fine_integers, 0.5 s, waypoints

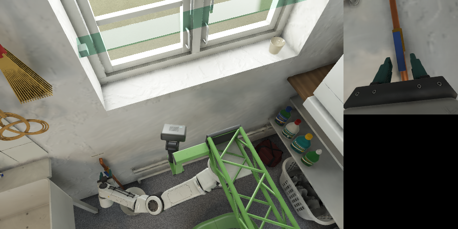R 673 599 565, 87 0 -50, 0 100 0, 46. Camera 74 284 2020, 51 -13 -85, -32 -95 -4
67278,59920,56518,0,20914,-13,4617

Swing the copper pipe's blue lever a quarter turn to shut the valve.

68080,59902,56363,-10,20916,14,617
